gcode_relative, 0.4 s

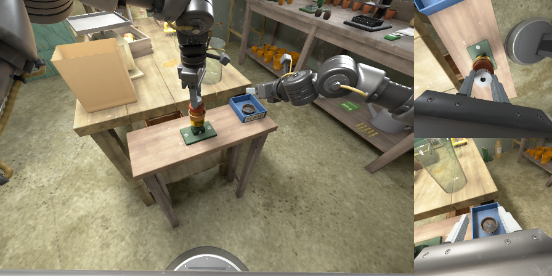R 696 -191 138, 80 29 -52, 34 -94 0, 66. L 585 41 167, 0 0 -100, -98 19 0, 35. Camera 129 1 500, 65 1 -76, 1 -100 0

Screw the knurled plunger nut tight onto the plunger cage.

T1 G91 G1 X0.0 Y0.1 Z0.0
T2 G91 G1 X0.5 Y-0.3 Z-0.2 A0.0 B-0.1 C-51.1 S0.0
